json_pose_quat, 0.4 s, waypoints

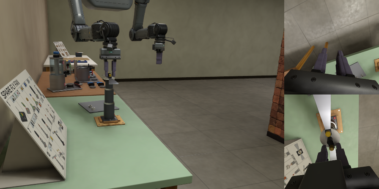R 520 -180 251, 0 0 -100, 18 98 0, 25. L 263 257 274, -1 0 -100, 74 -67 0, 27. Base. Camera 1653 -608 438, -86 46 -23, 47 88 3
{"right": {"position": [0.520, -0.180, 0.251], "rotation": [0.002, 0.091, 0.996, 0.000], "gripper": 0.025}, "left": {"position": [0.263, 0.257, 0.274], "rotation": [0.001, -0.915, -0.404, 0.002], "gripper": 0.027}, "base": [0.000, 0.000, 0.000]}

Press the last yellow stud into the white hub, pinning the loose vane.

{"right": {"position": [0.522, -0.183, 0.280]}, "left": {"position": [0.264, 0.257, 0.274]}}
